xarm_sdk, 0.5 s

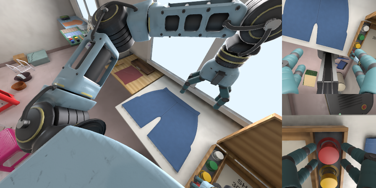R 211 -260 66, 0 0 -100, 27 96 0, 46, tips 18 -32 131, 19 31 131, -19 31 131, -19 -31 131. L 408 -15 488, 0 0 -100, -1 -100 0, 98, tips 19 57 131, 19 -58 131, -19 -58 131, -19 58 131. Base. Head 35 52. Camera 115 41 757, 50 35 -79, 57 -82 0
right.set_servo_cartesian([211.2, -259.7, 66.1, 179.9, 0.1, 164.6])
right.set_gripper_position(353)
right.move_thumb(18.3, -31.7, 130.7)
right.move_index(18.6, 30.9, 130.7)
right.move_middle(-18.6, 31.5, 130.9)
right.move_ring(-18.6, -31.0, 130.6)
left.set_servo_cartesian([407.7, -15.4, 488.0, -179.9, 0.1, -0.6])
left.set_gripper_position(747)
left.move_thumb(18.6, 56.7, 131.4)
left.move_index(18.6, -57.7, 131.5)
left.move_middle(-18.6, -57.7, 131.5)
left.move_ring(-18.6, 57.7, 131.4)
base.move(0.0, 0.0, 0.0)
head.move(34.9, 51.9)

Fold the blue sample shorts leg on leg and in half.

right.set_servo_cartesian([253.0, -238.8, 136.9, 179.9, 0.1, 163.6])
right.set_gripper_position(376)
right.move_thumb(18.3, -33.0, 130.7)
right.move_index(18.6, 32.7, 130.6)
right.move_middle(-18.6, 33.5, 130.8)
right.move_ring(-18.6, -33.1, 130.5)
left.set_servo_cartesian([364.2, -20.8, 439.7, -179.7, 0.1, -6.9])
left.set_gripper_position(446)
left.move_thumb(18.5, 35.5, 131.4)
left.move_index(18.6, -37.2, 131.5)
left.move_middle(-18.6, -37.2, 131.5)
left.move_ring(-18.6, 37.3, 131.4)
